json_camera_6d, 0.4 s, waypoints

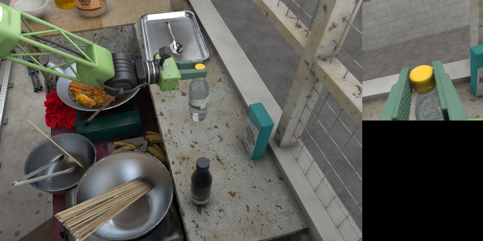R 67 -148 870, 96 -12 27, 27 72 -64, 29. Base. Camera 774, -1 -66 -75
{"arm": {"position": [0.067, -0.148, 0.870], "rotation": [0.122, -0.681, -0.722, 0.270, 0.723, -0.636], "gripper": 0.029}, "base": [0.000, 0.000, 0.000]}

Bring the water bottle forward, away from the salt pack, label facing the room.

{"arm": {"position": [-0.005, -0.143, 0.875], "rotation": [0.134, -0.654, -0.745, 0.006, 0.752, -0.659], "gripper": 0.025}, "base": [0.000, 0.000, 0.000]}
